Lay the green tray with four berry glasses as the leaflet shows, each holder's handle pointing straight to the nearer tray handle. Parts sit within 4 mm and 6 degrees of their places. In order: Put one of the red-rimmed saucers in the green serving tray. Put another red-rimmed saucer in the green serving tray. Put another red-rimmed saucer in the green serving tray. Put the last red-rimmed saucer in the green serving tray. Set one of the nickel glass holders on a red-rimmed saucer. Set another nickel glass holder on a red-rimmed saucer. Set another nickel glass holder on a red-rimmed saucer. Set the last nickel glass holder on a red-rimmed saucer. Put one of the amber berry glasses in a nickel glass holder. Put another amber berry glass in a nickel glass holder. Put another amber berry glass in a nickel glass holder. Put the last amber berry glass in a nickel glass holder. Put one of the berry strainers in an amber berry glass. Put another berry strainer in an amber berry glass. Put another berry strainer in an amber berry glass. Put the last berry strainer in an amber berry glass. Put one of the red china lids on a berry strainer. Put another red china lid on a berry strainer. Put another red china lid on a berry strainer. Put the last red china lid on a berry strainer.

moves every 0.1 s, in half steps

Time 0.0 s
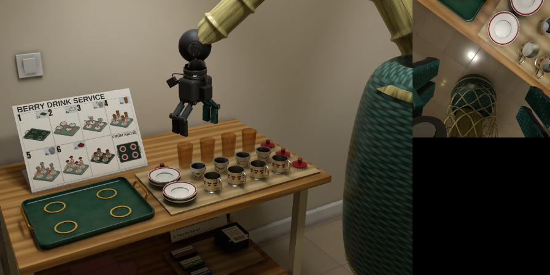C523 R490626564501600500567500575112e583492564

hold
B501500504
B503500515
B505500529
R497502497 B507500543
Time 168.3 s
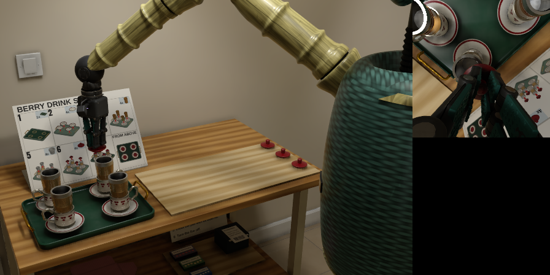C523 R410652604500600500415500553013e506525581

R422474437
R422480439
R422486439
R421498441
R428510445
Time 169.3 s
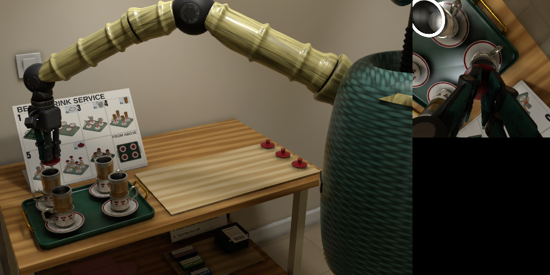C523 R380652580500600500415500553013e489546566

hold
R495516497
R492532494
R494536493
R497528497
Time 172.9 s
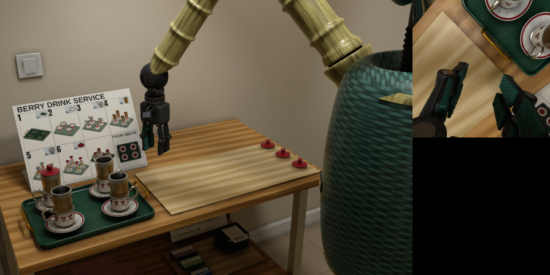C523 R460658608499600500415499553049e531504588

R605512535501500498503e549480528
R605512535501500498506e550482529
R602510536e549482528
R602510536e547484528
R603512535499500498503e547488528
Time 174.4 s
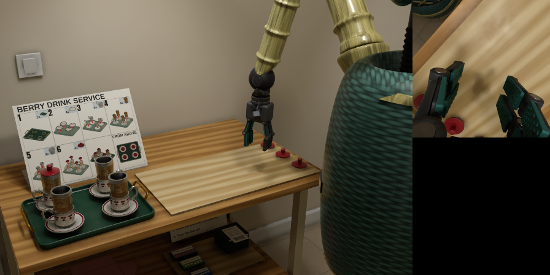C523 R546668638499600499415500553060e578497615

R604512537
R604516537
R602522536
R597532535
R586538532
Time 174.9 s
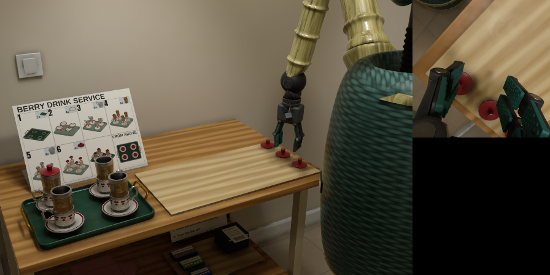C523 R574674647499600499415499553060e597501624

R563536524
R537530514
R519516507
R505504503
hold
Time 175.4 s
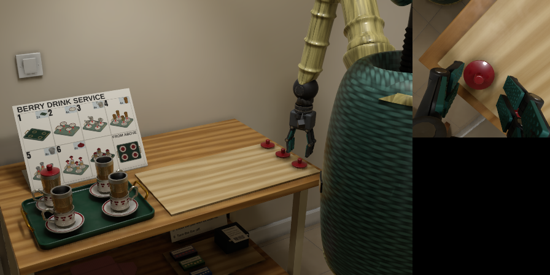C523 R584681651500600500415500553060e600506630

hold
R502516501502500499488
R506534500502500499476
R504540501500500500500
R502534499
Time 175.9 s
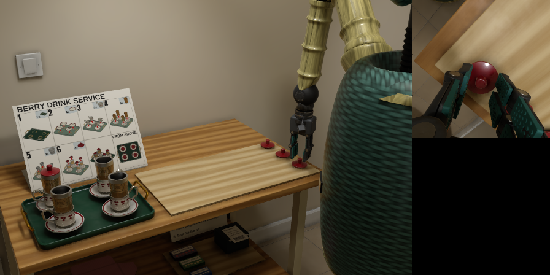C523 R584687651500600500415500553036e595510634

R501522498
R501512498
hold
hold
R499498498500500500472
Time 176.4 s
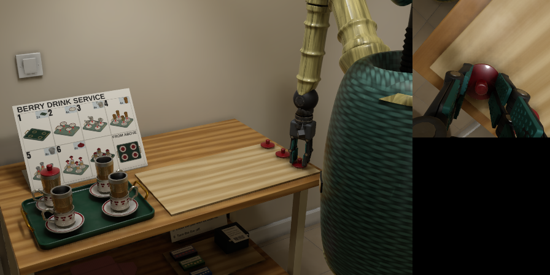C523 R585690651500600500415500553036e592513637

R499500498
hold
hold
hold
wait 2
R500500500500500500504
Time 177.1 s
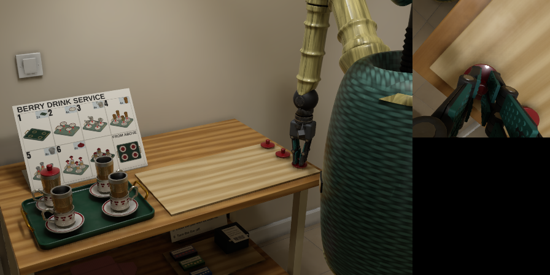C523 R585690651500600500415500553013e592513637

hold
hold
hold
hold
R498488499
R493474496
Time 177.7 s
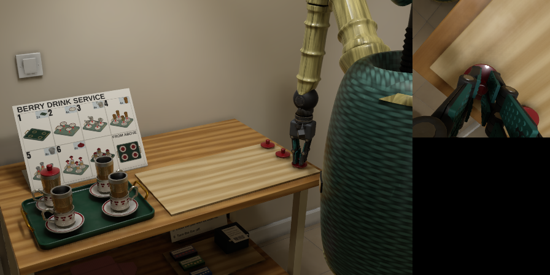C523 R584690651500600500415500553013e593513636

R477456486
R460446476
R436446466
R419454456
R410466453
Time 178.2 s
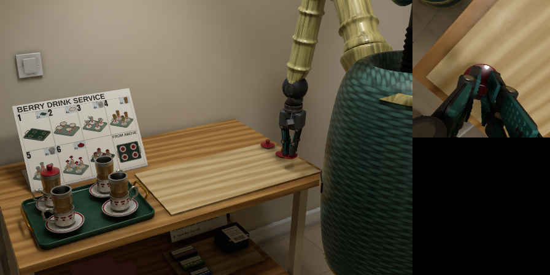C523 R571677644500600501415500553013e587502624

R405474452
R405478450
R405482450e436486458
R405484450
R402484449
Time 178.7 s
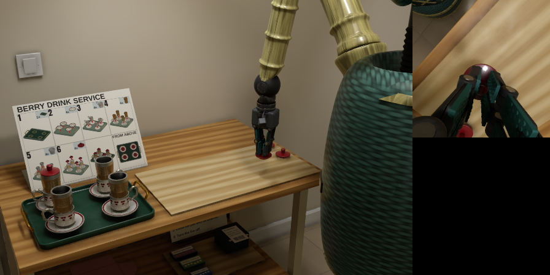C523 R548672632501600501415500553013e568497611

R402484449
R403484451
R403482451
R403482451
R403484451
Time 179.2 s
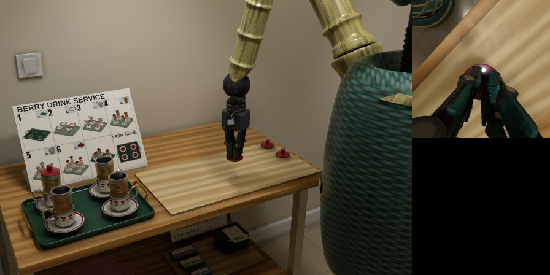C523 R519667617501600501415500553013e553495598

R401484451
R403484451
R403482451
R403482451
R403482453
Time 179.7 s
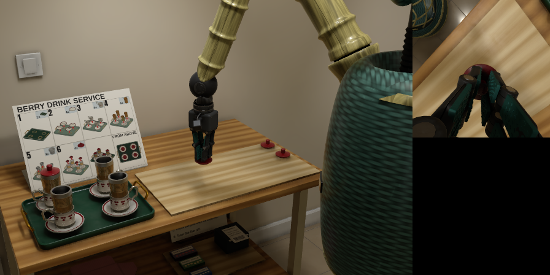C523 R493663603501600501415500553013e542496586

R403484453
R403484453e459510460
R403484451
R405484450
R403482451
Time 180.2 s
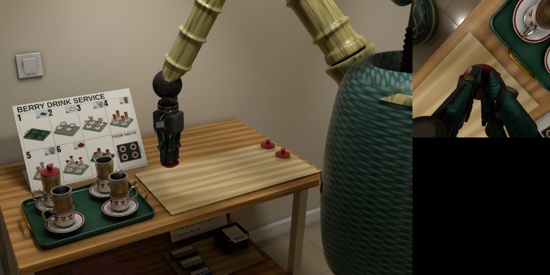C523 R467659589501600501415500553013e530499574

R405484452
R405484452
R405484450
R405482452
R405484450
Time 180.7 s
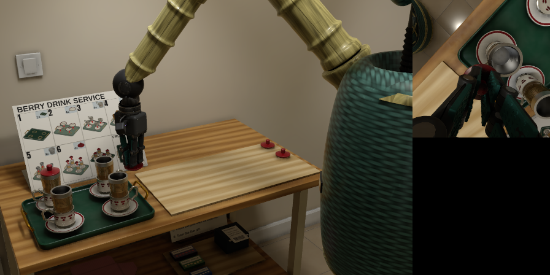C523 R440654575501600501415500553013e519506565

R405484452
R405484452e458534462
R405486450e456538461
R407490450
R408496453
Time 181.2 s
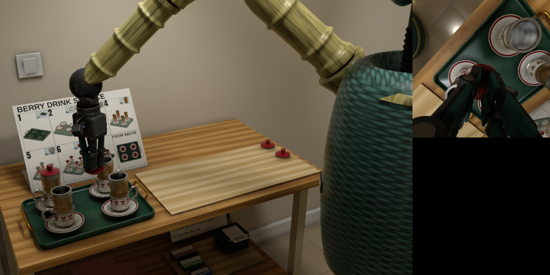C523 R414651562501600500415500553013e507516555

R413502456
R432508465
R456510475
R478506490
R495502497
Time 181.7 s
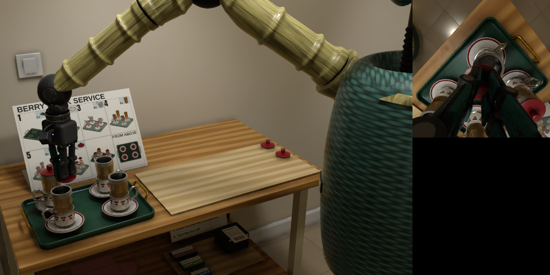C523 R398653553501600500415500553013e498527550

hold
hold
R491510496
R483520492
R483524490
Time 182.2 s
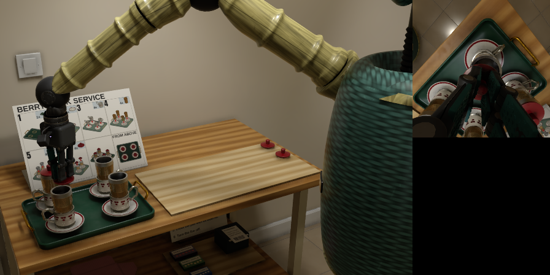C523 R397655552500600500415500553013e496529549

R488522493
R493520496
R498522499
R500520500
R500512500
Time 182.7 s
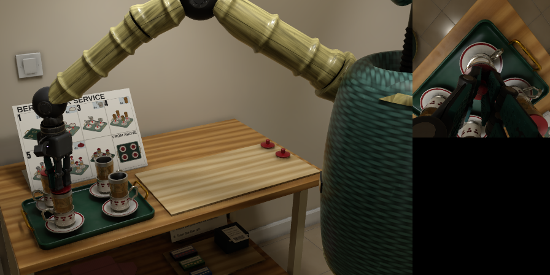C523 R395661551500600500415500553013e493534549

R502504499
hold
hold
R500500500
R500500500500500500521
hold
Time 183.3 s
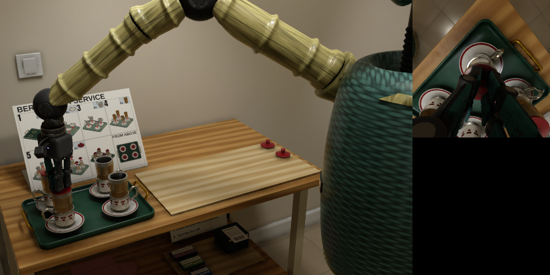C523 R395661551500600500415500553014e493534549

hold
hold
R500498500
R500486500
R502474499
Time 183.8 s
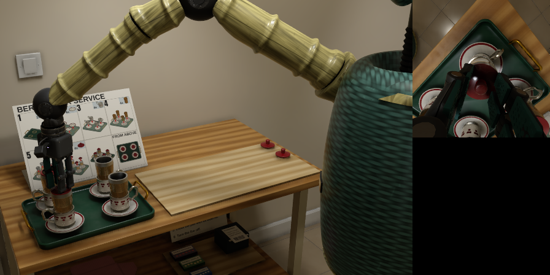C523 R395661552500600500415500553034e494533549

R507462504
R516458512
R538464531
R560474550
R574488564e543450534
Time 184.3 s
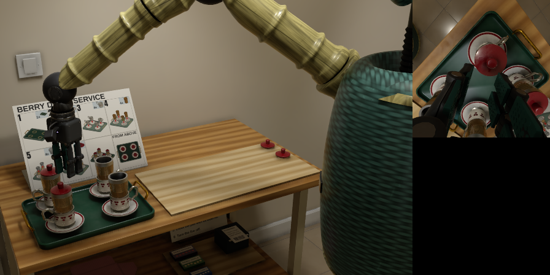C523 R401652556500600501415500553034e501523553

R582502568
R584510570
R582510570499500498503
R585510572
R585512572500500500504
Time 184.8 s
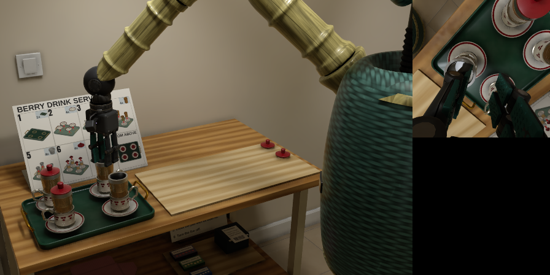C523 R425653578500600500415500553037e512513566

R584512570
R584512570501500498503
R582510570
R584510570501500498503e539480543
R584510570500500500500e541482542
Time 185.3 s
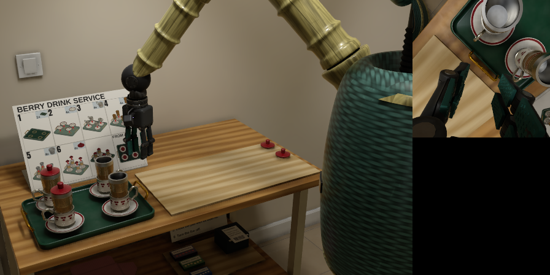C523 R448657597500600500415500553046e524506580

R584512570500500500503e542486546
R582512570
R582512570501500498503
R582510570
R584510570502500499503
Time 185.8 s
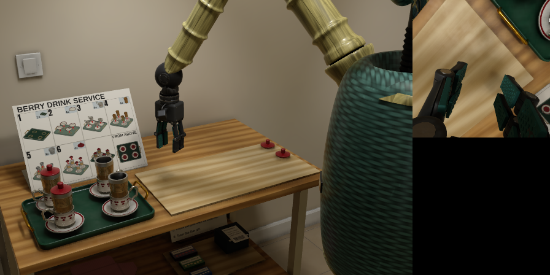C523 R470660617500600500415500553052e536503594

R584510570
R584512570
R582512570499500498503
R582512570499500498505
R582510570
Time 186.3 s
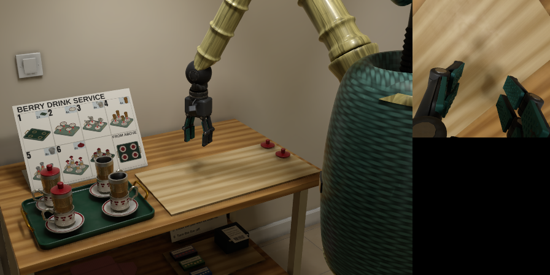C523 R491663635500600499415500553060e551503609

R582510570
R582510568
R584512568e547506534
R584512570e549508534
R584510570e557510538
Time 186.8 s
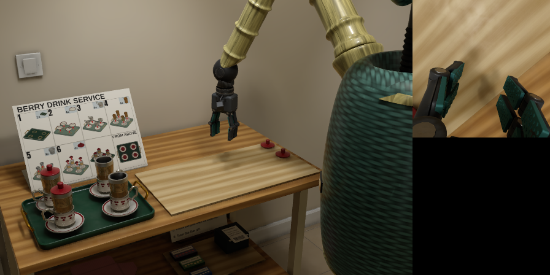C523 R516666656499600499415500553060e568505621

R582510570e558512537
R583510572e558514536
R582512570e559516533
R582512568e559518533
R582516568
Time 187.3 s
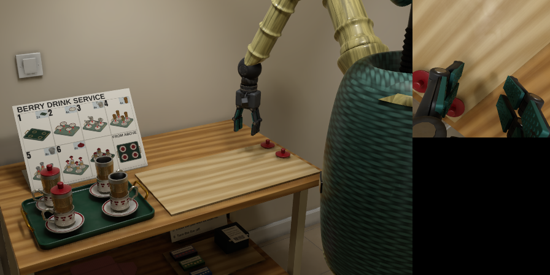C523 R539670676499600499415500553060e586510632

R582520568e533520528
R579530565e509524524
R566536558e503528526
R547536541e505530526
R530530525e504526522
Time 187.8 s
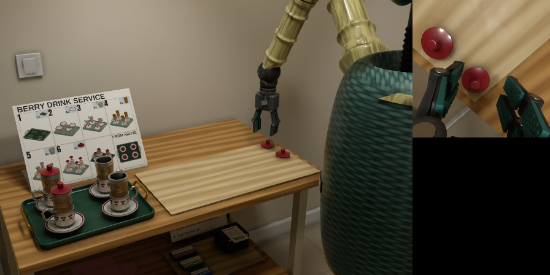C523 R558678692499600499415500553060e592517641

R513516511e499514511
R504504501e497504503
Re496500499
R498496494502500499500
hold
